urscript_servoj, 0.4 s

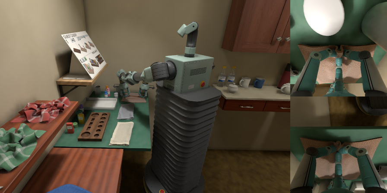R joints 46 0 -46 74 77 -123 -28, 539 17 814, 7 10 -99, -46 89 6, 6, tips 0 -16 143, 8 5 141, -8 4 141. L joints 64 6 -41 28 78 -106 -138, 642 168 813, -6 -10 -99, 100 -6 -6, 7, tips 0 14 142, 8 -5 141, -10 -5 141. Torso joints 411. Base. Camera -697 809 1511, 75 -50 -43, -54 -84 4
servoj([0.8039, -0.0033, -0.8107, 1.2875, 1.3361, -2.1549, -0.4816]) # right
rq_move(244) # right
set_thumb([0.000, -0.016, 0.143]) # right
set_index([0.008, 0.005, 0.141]) # right
set_middle([-0.008, 0.004, 0.141]) # right
servoj([1.1197, 0.0987, -0.7086, 0.4830, 1.3673, -1.8477, -2.4036]) # left
rq_move(242) # left
set_thumb([0.000, 0.014, 0.142]) # left
set_index([0.008, -0.005, 0.141]) # left
set_middle([-0.010, -0.005, 0.141]) # left
set_torso([0.411])
set_base([0.000, 0.000, 0.0000])

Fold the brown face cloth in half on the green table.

servoj([0.7988, -0.0021, -0.8096, 1.2796, 1.3312, -2.1398, -0.4951]) # right
rq_move(255) # right
set_thumb([0.000, -0.009, 0.141]) # right
set_index([0.002, 0.002, 0.139]) # right
set_middle([-0.002, 0.002, 0.139]) # right
servoj([1.1303, 0.0861, -0.7135, 0.4262, 1.3532, -1.8164, -2.4416]) # left
rq_move(255) # left
set_thumb([0.000, 0.009, 0.142]) # left
set_index([0.003, -0.002, 0.140]) # left
set_middle([-0.005, -0.003, 0.140]) # left
set_base([0.000, 0.000, -0.0003])
